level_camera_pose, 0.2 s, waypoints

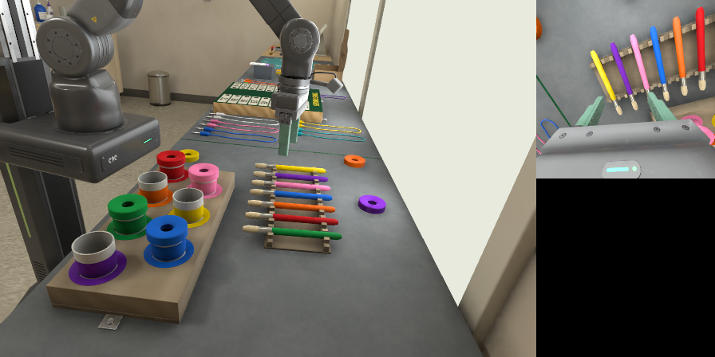R 65 277 724, 0 100 -1, -29 -1 -96, 78. Camera 382, 3 46 89, 100 -7 0
R516569431500600499471499404078

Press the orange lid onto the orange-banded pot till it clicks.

R526569438500600500470500405078
